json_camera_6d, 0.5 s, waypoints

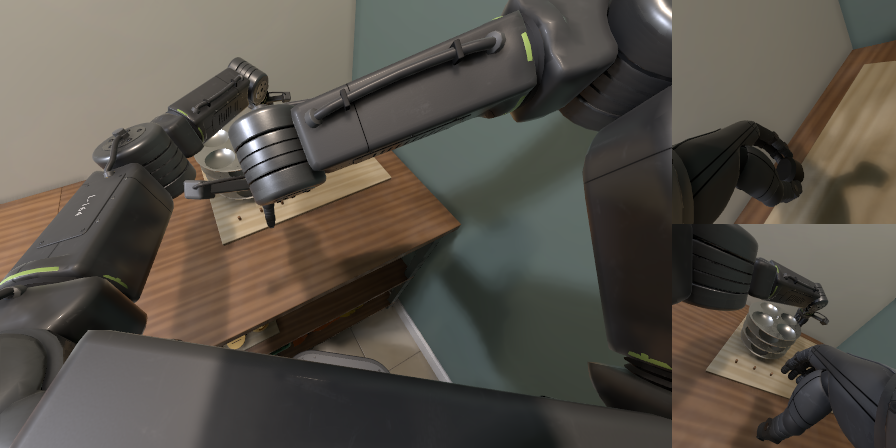R -111 -36 404, -17 57 80, -19 -82 54, 64, tips 12 1 105, 18 77 105, 3 77 105, -11 78 102, -23 77 91. L -194 -298 728, 0 55 84, 13 83 -54, 26, tips 12 -19 104, 20 -57 105, 6 -58 106, -8 -34 48, -18 -34 44. Base. Camera 501, 0 -55 -84
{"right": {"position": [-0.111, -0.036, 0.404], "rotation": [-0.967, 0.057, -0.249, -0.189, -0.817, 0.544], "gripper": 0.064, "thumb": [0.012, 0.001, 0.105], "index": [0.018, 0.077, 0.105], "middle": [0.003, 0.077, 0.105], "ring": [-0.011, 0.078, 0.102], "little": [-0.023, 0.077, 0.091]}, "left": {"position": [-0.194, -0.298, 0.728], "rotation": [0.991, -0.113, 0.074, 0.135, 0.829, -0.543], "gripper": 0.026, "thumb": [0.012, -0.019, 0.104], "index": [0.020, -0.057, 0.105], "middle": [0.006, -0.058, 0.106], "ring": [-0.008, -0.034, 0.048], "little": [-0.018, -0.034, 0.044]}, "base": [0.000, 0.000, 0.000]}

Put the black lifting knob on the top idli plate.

{"right": {"position": [-0.111, -0.035, 0.404], "rotation": [-0.967, 0.058, -0.249, -0.189, -0.818, 0.544], "gripper": 0.065, "thumb": [0.012, 0.001, 0.105], "index": [0.018, 0.077, 0.105], "middle": [0.003, 0.078, 0.105], "ring": [-0.010, 0.078, 0.102], "little": [-0.023, 0.079, 0.090]}, "left": {"position": [-0.206, -0.318, 0.612], "rotation": [0.992, -0.104, 0.070, 0.125, 0.826, -0.550], "gripper": 0.011, "thumb": [0.014, -0.031, 0.102], "index": [0.019, -0.052, 0.104], "middle": [0.006, -0.052, 0.104], "ring": [-0.009, -0.035, 0.047], "little": [-0.018, -0.035, 0.043]}, "base": [0.000, 0.000, 0.000]}
